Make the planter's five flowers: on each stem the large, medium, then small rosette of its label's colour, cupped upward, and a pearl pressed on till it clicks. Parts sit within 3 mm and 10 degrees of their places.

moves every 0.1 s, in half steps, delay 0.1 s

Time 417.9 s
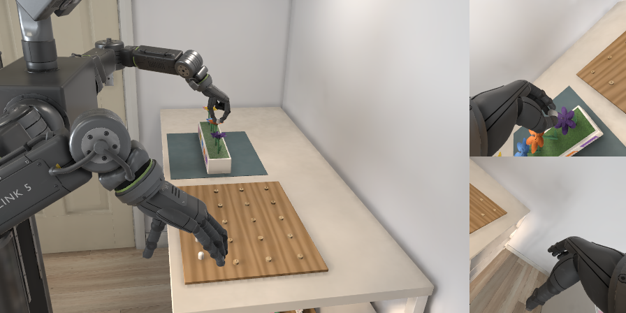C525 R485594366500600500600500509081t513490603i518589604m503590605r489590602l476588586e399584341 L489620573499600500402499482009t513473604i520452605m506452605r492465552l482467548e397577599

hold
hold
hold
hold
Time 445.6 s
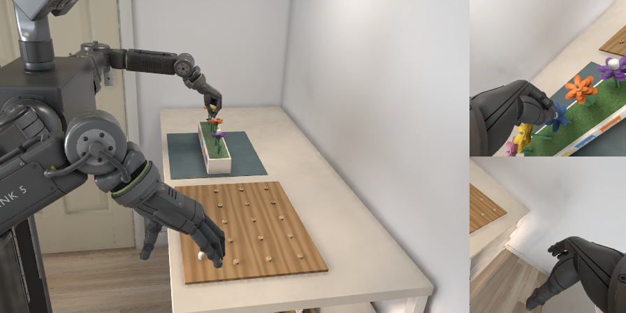C525 R484594365500600500600500509081t513490603i518589604m503590605r489590602l476588586e399584341 L483628607501600500402501482000t514463604i520456605m505462602r491464548l481465543e386580598

L501502504
L501494504
L501490504t500489496i499506498r500499499
L501490504
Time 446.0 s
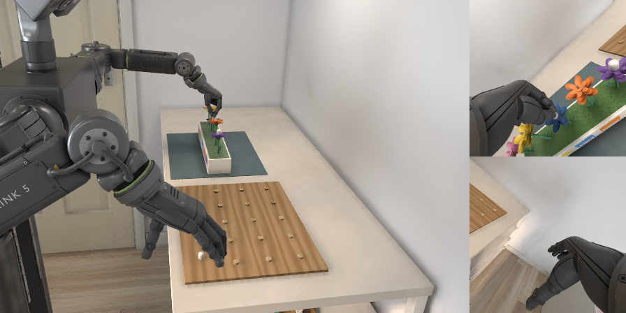C525 R485594366500600500600500509081t513490603i518589604m503590605r489590602l476588586e399584341 L483627607500600500402500482000t514462604i520456605m505461603r491464548l481465543e386580597

L499492503
L497494499
L497496499
Lt500491496
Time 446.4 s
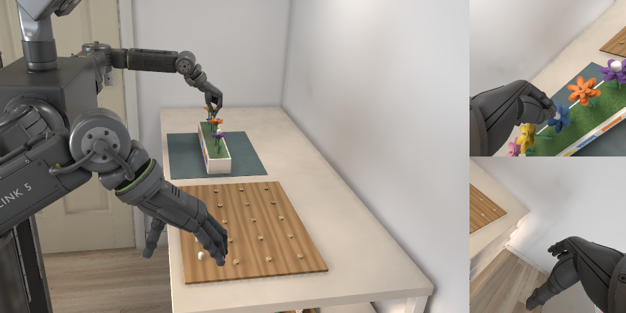C525 R485594366500600500600500509081t513490603i518589604m503590605r489590602l476588586e399584341 L483626607500600500402500482000t514461604i521456606m505461603r491464547l481465543e386579598

hold
Lt500490496
Lm499503499
Lt500492497i498505498m500501500r500501501
Lt499501499i499498499m500494501r500502503l500500501
Lt498512500i500491500m500486502r500502506l500501503
Lt498516500i501489500m500484502r500501506l501502504
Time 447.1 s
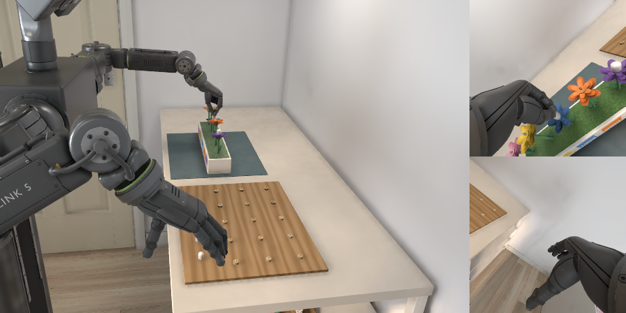C525 R485594366500600500600500509081t513490603i518589604m503590605r489590602l476588586e399584341 L483626607500600500402500482000t514463604i520454605m505458603r492465549l481465544e386579598

Li500491500
Lt500506501i500496500m500495500r500501502
Lm500499500r500500502l500500501
Ll500500501
Ll500500501
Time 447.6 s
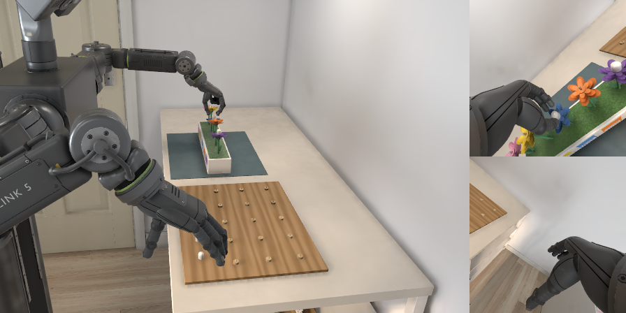C525 R485594366500600500600500509081t513490603i518589604m503590605r489590602l476588586e399584341 L483626607500600500402500482020t512477605i520444605m505444605r492466555l482467548e386579598

L497500499l500500501
L497502499l500500501
L498506501l500500501
L498510501
L498512501
L498512501
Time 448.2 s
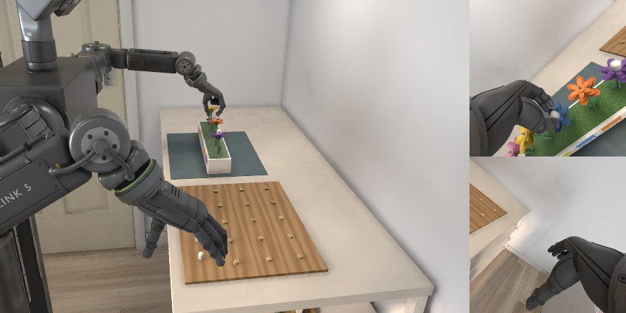C525 R485594366500600500600500509081t513490603i518589604m503590605r489590602l476588586e399584341 L483627607500600500402500482020t513477605i520444605m505444605r492466556l482467549e386579598

L500512500
hold
hold
L497502499
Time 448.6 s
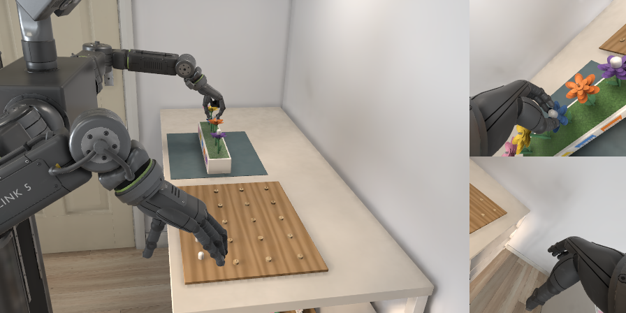C525 R485594366500600500600500509081t513490603i518589604m503590605r489590602l476588586e399584341 L483629607500600500402500482020t513477605i520444605m505444605r492466556l482467549e386579598

hold
hold
hold
Lt500496500i500503500m500503500
Lt500494500i500505500m500505500
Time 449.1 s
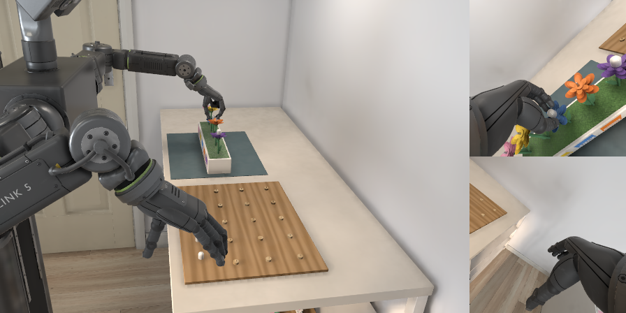C525 R485594366500600500600500509081t513490603i518589604m503590605r489590602l476588586e399584341 L483629607500600500402500482019t513477605i520444605m505444605r492466556l482467549e386579598

Lt500494500i500505500m500505500
Lt500495500i499505500m500506500
Lt500497499i499501500m500501499r500500499
Lm500501499
Lr500500498l501500499
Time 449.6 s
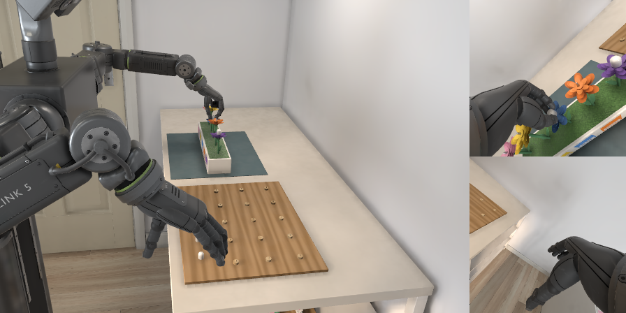C525 R485594366500600500600500509081t513490603i518589604m503590605r489590602l476588586e399584341 L483629607500600500402500482009t513471605i520450606m505449606r492466555l482467549e386579598

L498496501
L498494501
hold
L497492499
hold
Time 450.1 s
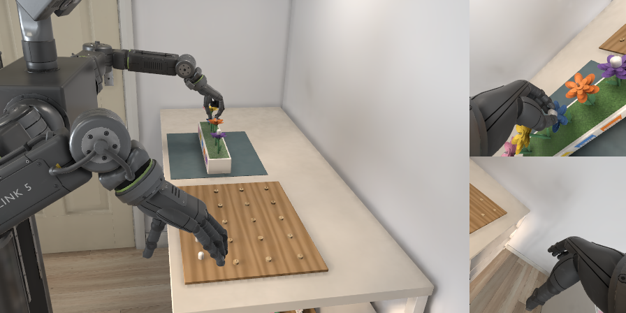C525 R485594366500600500600500509081t513490603i518589604m503590605r489590602l476588586e399584341 L483629607500600500402500482010t513471605i520449606m505449606r492466554l482467549e386579598

hold
hold
Lr500500499
hold
Lt500499499
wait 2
L498492501t500499500m500501500
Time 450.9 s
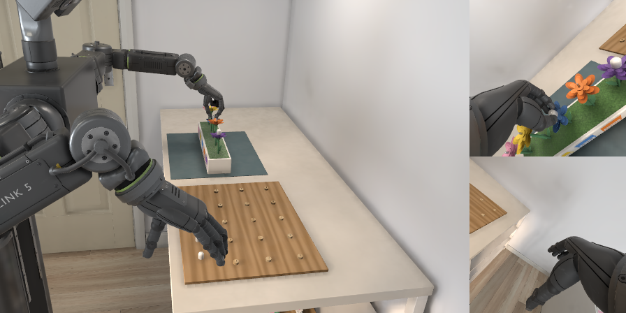C525 R485594366500600500600500509081t513490603i518589604m503590605r489590602l476588586e399584341 L483628607500600500402500482009t513471604i520449606m505449606r492466553l482467548e386579598

L499484498t500500501i500499500m500499500
L499470490t500501500
L497460478t500504500i500497500m500497500r500500501
L496454457500502500500t500508500i500494500m500494500l500500501
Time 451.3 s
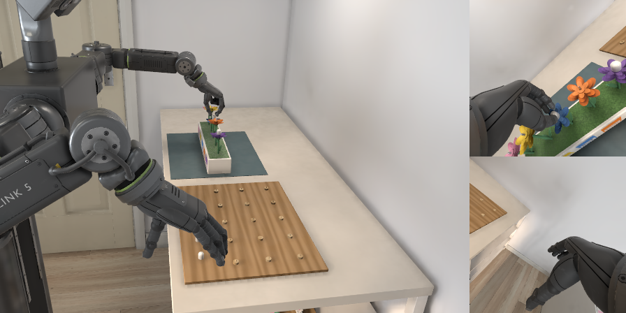C525 R485594366500600500600500509081t513490603i518589604m503590605r489590602l476588586e399584341 L483626607500600500402500482011t513471604i520448606m505448606r492466553l482467548e386579598

L496454432500504500500r500500502
L495464405500506500500l500500501
L494476384500508500500e502502499
L493490367500510500500e511502501
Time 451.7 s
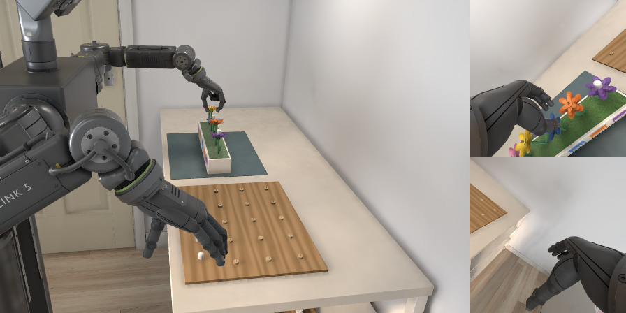C525 R485594366500600500600500509081t513490603i518589604m503590605r489590602l476588586e399584341 L483619596500600500401500484023t513478604i520443606m505442606r492466555l482467550e385579597

L493500361500512500500e520502502
L494510356498514501500
L494520356498514501500
L494528356498514501500
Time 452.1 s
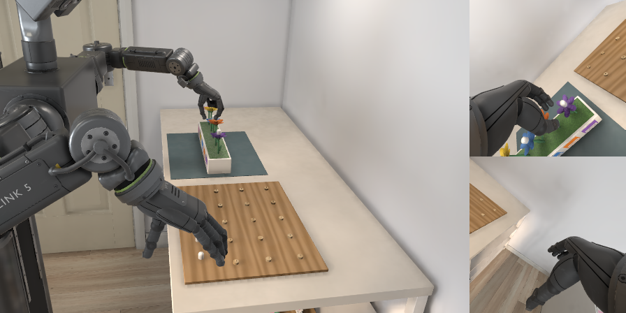C525 R485594366500600500600500509081t513490603i518589604m503590605r489590602l476588586e399584341 L482619574500600501400500490024t513479604i520442606m505442606r492466555l482467550e387579598

L492534359498514501500
L493540361498514501500
L491544362498514501500
L492546363498514501500
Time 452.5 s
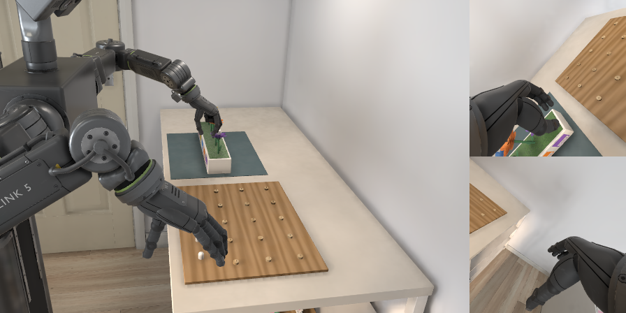C525 R485594366500600500600500509081t513490603i518589604m503590605r489590602l476588586e399584341 L481625551500600501400500497024t513479604i520442606m505442606r492466555l482467550e397577599

L492546363498516501500e625490483
L496548364498516501500e638494470
L496548364500514500500e650498458
L494550363499514498500e654510444
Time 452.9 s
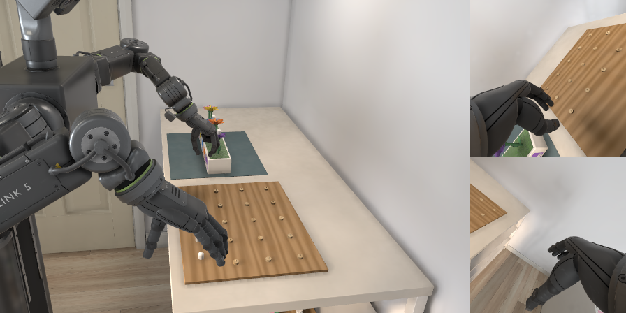C525 R485594366500600500600500509081t513490603i518589604m503590605r489590602l476588586e399583341 L481633530499600500400499506024t513479604i520442606m505442606r492466555l482467550e416576596

Re497500499 L490546364499514498500
L490546364497512499500
L491546366497512499500e642514395
L491548372e636500378
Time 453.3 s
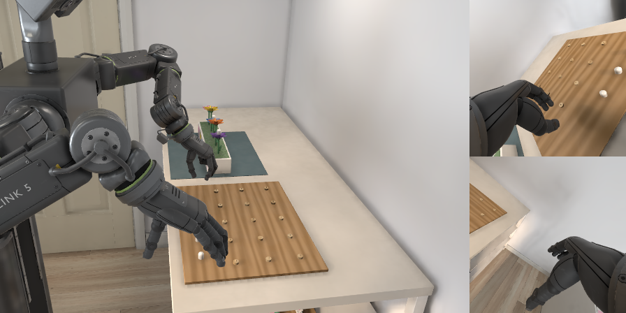C525 R485594366500600500600500509081t513490603i518589604m503590605r489590602l476588586e399583341 L479640508500600501401499513024t513479604i520442606m505442606r492466555l482467550e441578586

L493548384498508501500e622482372
L493544405e592488384
L495538428500504500500e565496406
L495528453e542498431
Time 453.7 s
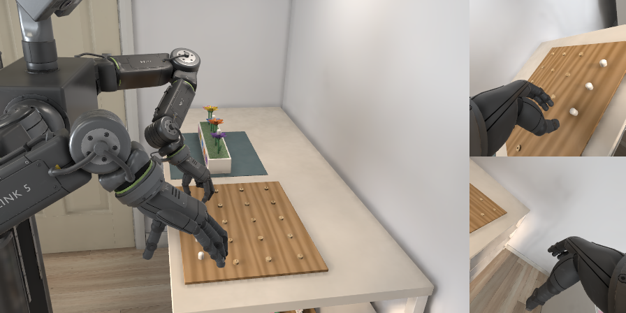C525 R485594366500600500600500509081t513490603i518589604m503590605r489590602l476588586e398583341 L479648489499600500401499516024t513479604i520442606m505442606r492466555l482467550e461577566

L495520472e527496455
L498510488e514494474
hold
hold
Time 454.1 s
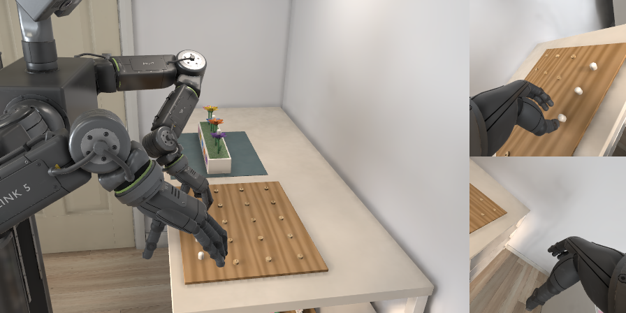C525 R485594366500600500600500509081t513490603i518589604m503590605r489590602l476588586e398583341 L478652484500600501401499517024t513479604i520442606m505442606r492466555l482467550e466577557

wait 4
L497500503
L497500505
hold
hold
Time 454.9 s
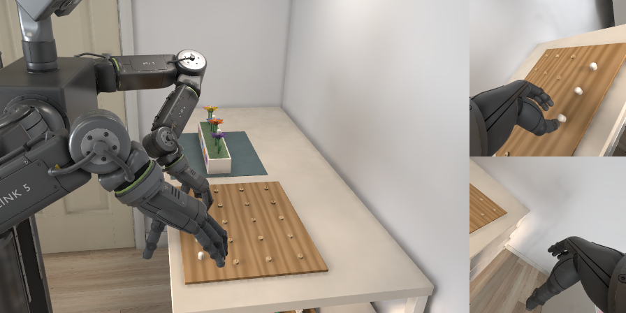C525 R485594366500600500600500509081t513490603i518589604m503590605r489590602l476588586e398583341 L478652485500600500401500517024t513479604i520442606m505442606r492466555l482467550e467576557

hold
hold
L498512501i500501500m500501500
L496526501
L496538501
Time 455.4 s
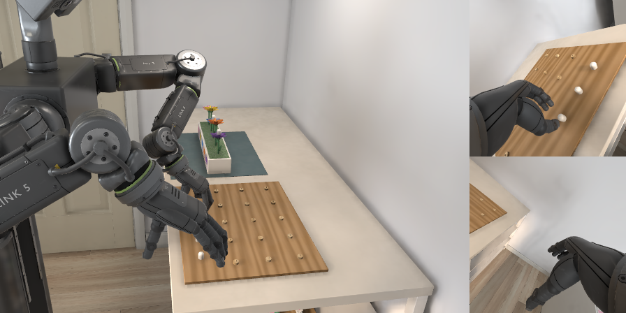C525 R485594366500600500600500509081t513490603i518589604m503590605r489590602l476588586e398583341 L478652485500600500401500517023t513479604i520443606m505443606r492466555l482467550e466577557

L496544501
L496538501
L498530501e503518490
hold
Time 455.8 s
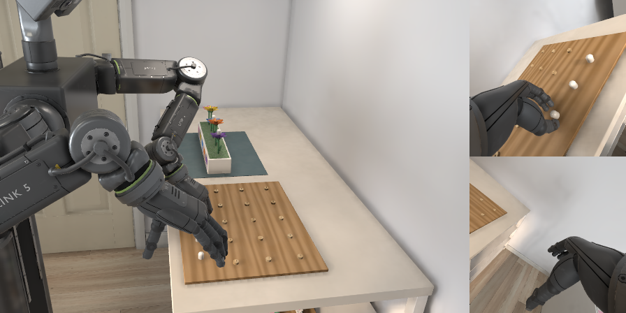C525 R485594366500600500600500509081t513490603i518589604m503590605r489590602l476588586e398583341 L478659485499600500401499517023t513479604i520443606m505443606r492466555l482467550e467582556

L499508503
hold
hold
hold
Lt500495500i500506500m500506500
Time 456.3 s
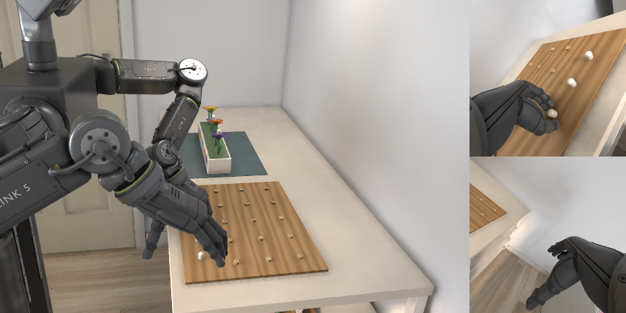C525 R485594366500600500600500509081t513490603i518589604m503590605r489590602l476588586e398583341 L478661485500600500401499517023t513479604i520443606m505443606r492466555l482467550e467583556

hold
Lt500495500i500506500m500506500
Lt500496500i500505500m500505500
Lt500496500
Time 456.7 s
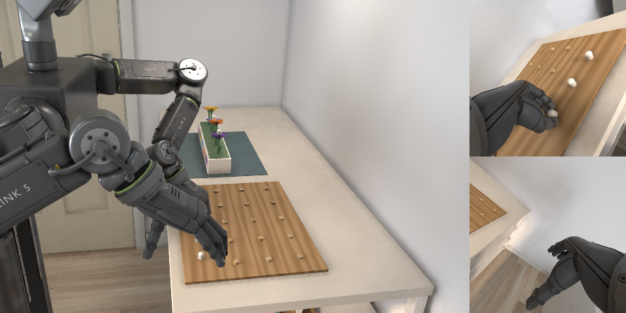C525 R485594366500600500600500509081t513490603i518589604m503590605r489590602l476588586e398583341 L478661485500600500401499517012t513474604i520450606m505450606r492466555l482467550e467583556

Lt500499500m500501500
Lt500497499i500502499m500502499r500500499
Ll500500499
Lt500495499i500503499m500503499r500500498l500500498
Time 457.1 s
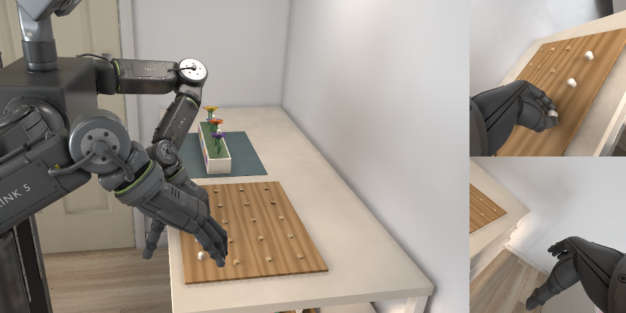C525 R485594366500600500600500509081t513490603i518589604m503590605r489590602l476588586e398583341 L478661485500600500401499517009t513473605i520452606m505451606r492466555l482467550e467583556

hold
L499496503
L499490503
L499480509
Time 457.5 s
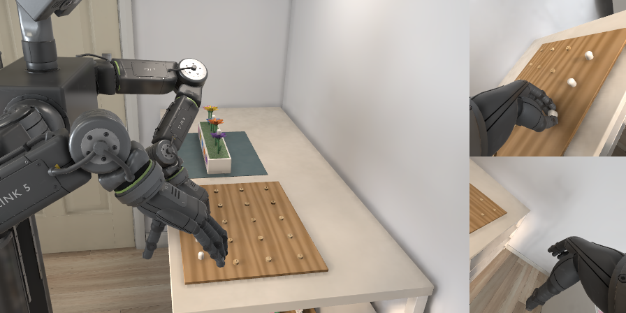C525 R485594366500600500600500509081t513490603i518589604m503590605r489590602l476588586e398583341 L478660485500600500401499517008t512473605i520452606m506452606r492466553l482467548e467583556

L501466516
L507452533
L513440557499498498500
L519434580e443436582
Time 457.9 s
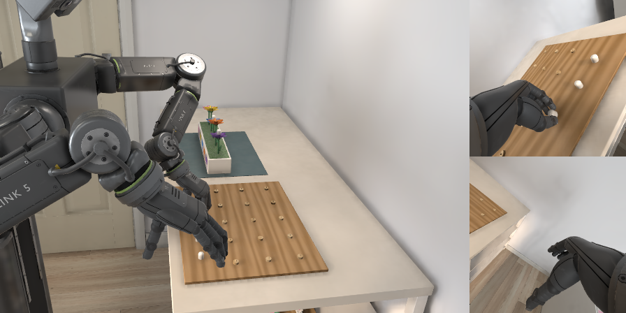C525 R485594366500600500600500509081t513490603i518589604m503590605r489590602l476588586e398583341 L479655488500600500401500517008t512473605i520452606m506452606r492466553l482467548e466579559

L524432604500496500500e421428598
L529434617500494500500t502496499r500500499e402438605
L530438625500492500500e383464609
L529440630500490500500e369494606
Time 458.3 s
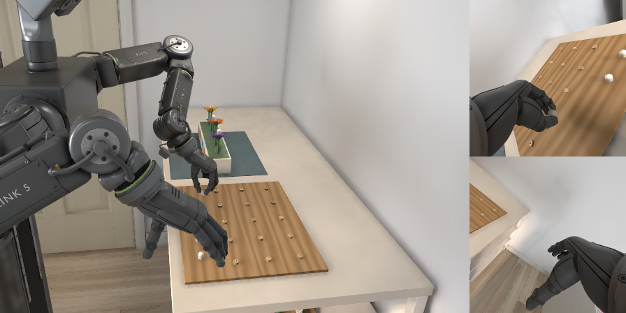C525 R485594366500600500600500509081t513490603i518589604m503590605r489590602l476588586e398583341 L483645504500600500401500515008t513473605i520452606m506452606r492466553l482467548e455569573

L528442632500490500500e364508592
L527442635500490500500
L523444636500490500500
L518444635500490500500
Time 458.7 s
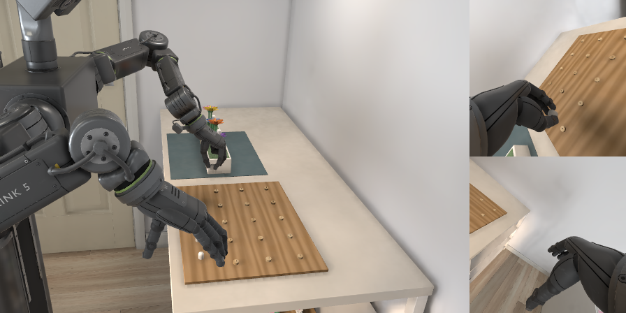C525 R485594366500600500600500509081t513490603i518589604m503590605r489590602l476588586e398583341 L488635524500600500400500509008t514473605i521452606m506452606r492466552l482467548e433568590

L516444636502488499500
L512444635502488499500
L511446638502488499500
L507452639500490500500t499495499
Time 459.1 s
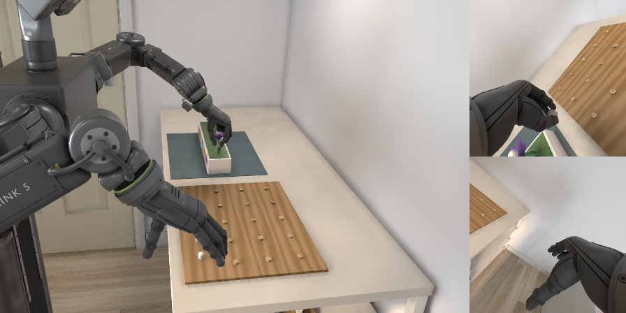C525 R485594366500600500600500509081t513490603i518589604m503590605r489590602l476588586e398583341 L491627546500600500400500503008t514473605i521452606m506452606r492466552l482467548e414570597

L503458640500490500500
L497466642502490499500
L491472642502490499500
L485478644502490499500
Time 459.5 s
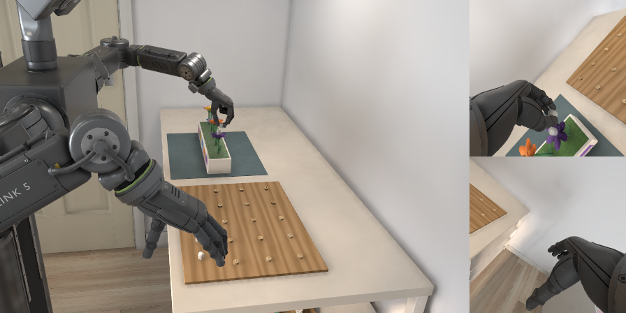C525 R485594366500600500600500509081t513490603i518589604m503590605r489590602l476588586e398583341 L492620569500600500400500498008t513473605i520452606m506452606r492466552l482467548e401575598

L482484646502490499500e454526496
L477488645502488499500e463524496
L475492644502488499500e469524496
L470494643500488500500
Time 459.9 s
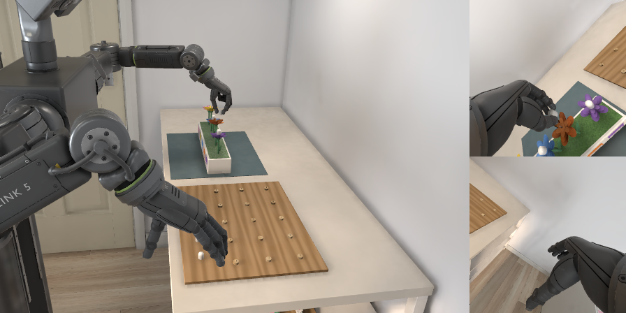C525 R485594366500600500600500509081t513490603i518589604m503590605r489590602l476588586e399583341 L490617592500600500400500492008t513473605i520452606m506452606r492466552l482467548e393579598

L466496642500490500500
L461496642501490502500
L461496640503492501500
L459498636503492501500
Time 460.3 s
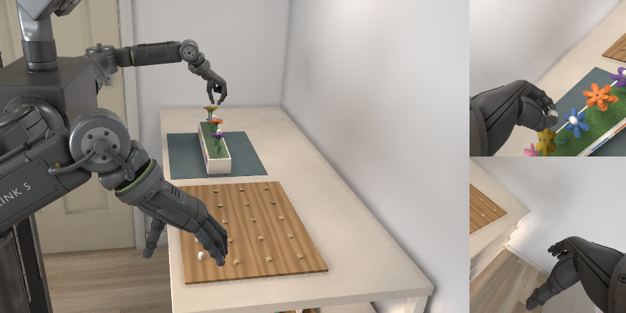C525 R485594366500600500600500509081t513490603i518589604m503590605r489590602l476588586e398583341 L485617615500600499401500486008t513473605i520452606m506452606r492466552l482467548e390581598

L461502627
L466508611502496499500
L471510590
L478512567
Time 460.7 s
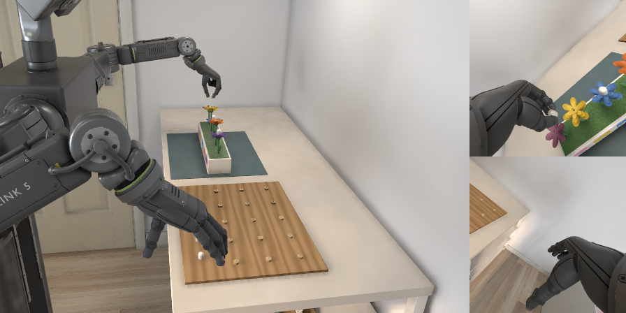C525 R485594366500600500600500509081t513490603i518589604m503590605r489590602l476588586e398583341 L479617635500600499401500484008t513473605i520452606m506452606r492466552l482467548e391580598

L485510543
L491508524
hold
hold
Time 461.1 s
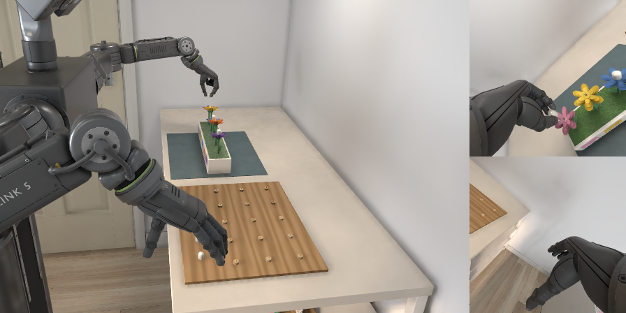C525 R485594366500600500600500509081t513490603i518589604m503590605r489590602l476588586e398583341 L477619642500600500401500483008t513473605i520452606m506452606r492466552l482467548e393579598

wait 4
L499498496
hold
L499498496
hold
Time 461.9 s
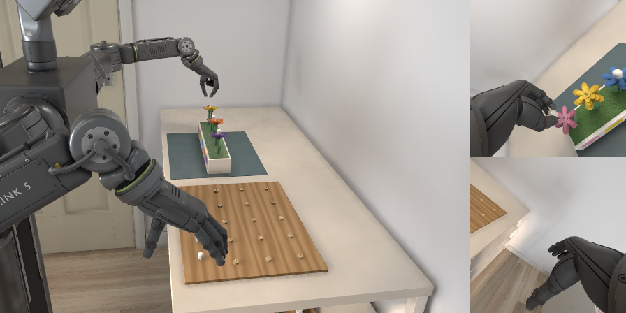C525 R485594366500600500600500509081t513490603i518589604m503590605r489590602l476588586e398583341 L477620642500600500401500483008t513473605i520452606m506452606r492466552l482467548e393579598

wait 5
L497508499
L500520500
L500530500
L500534500
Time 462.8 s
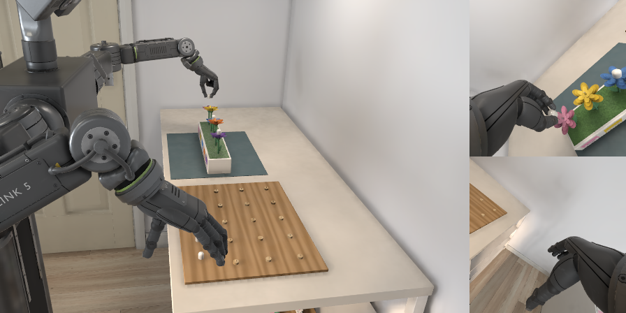C525 R485594366500600500600500509081t513490603i518589604m503590605r489590602l476588586e398583341 L477621642500600500401500483008t513473605i520452606m506452606r492466552l482467548e393579598

L499530498
L497524499
L497516499
L497510499
